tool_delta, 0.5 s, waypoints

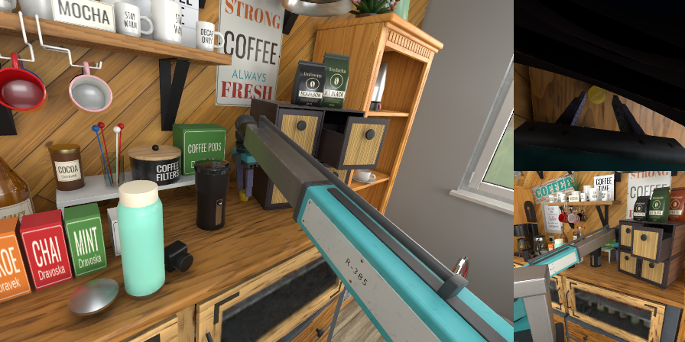R -13 399 888, 6 100 3, 53 0 -85, 62. Camera 446, 3 33 94, 100 -10 0

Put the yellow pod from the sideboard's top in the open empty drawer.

R500500511500500500497
